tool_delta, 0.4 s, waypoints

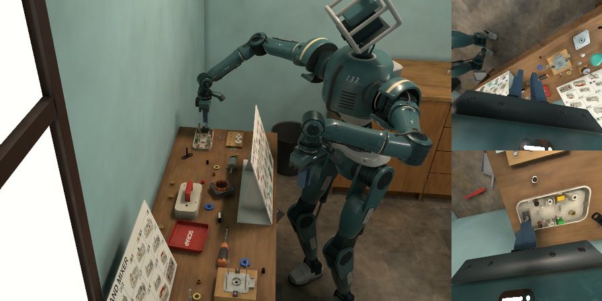R -76 1192 2003, 1 100 2, -7 2 -100, 0. L 256 904 1155, 0 100 0, -76 0 -65, 16. Base. Camera 1275, 1 56 83, 100 -2 0

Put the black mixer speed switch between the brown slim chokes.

R500500499499500500526 L500500500 B500500500
